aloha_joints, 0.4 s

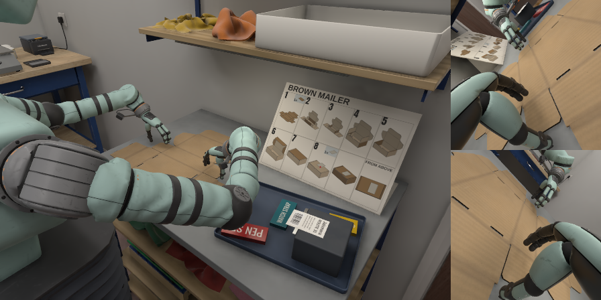R joints 56 38 -42 72 115 -71 -37, 564 -95 828, 2 19 -98, 16 97 19, 67, tips 12 -1 104, 18 79 105, 3 79 105. L joints 51 40 -27 64 120 -87 -44, 581 204 829, 3 -17 -98, -18 97 -18, 67, tips 13 0 104, 17 -79 105, 4 -79 105. Torso joints 225. Base. Camera -60 -647 1415, 66 53 -52, 62 -78 -1
[0.887, 0.703, -0.470, 1.114, 2.096, -1.521, -0.771, 0.83, 0.013, 0.000, 0.104, 0.017, -0.079, 0.105, 0.004, -0.079, 0.105, 0.973, 0.656, -0.738, 1.260, 2.015, -1.237, -0.649, 0.83, 0.012, -0.001, 0.104, 0.018, 0.079, 0.105, 0.003, 0.079, 0.105, 0.225, 0.000, 0.000, 0.000]

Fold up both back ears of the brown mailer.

[0.886, 0.703, -0.470, 1.115, 2.095, -1.520, -0.770, 0.83, 0.013, 0.000, 0.104, 0.017, -0.079, 0.105, 0.004, -0.079, 0.105, 1.010, 0.618, -0.731, 1.161, 2.024, -1.254, -0.692, 0.84, 0.012, -0.001, 0.104, 0.018, 0.079, 0.105, 0.003, 0.079, 0.105, 0.225, 0.000, 0.000, 0.000]
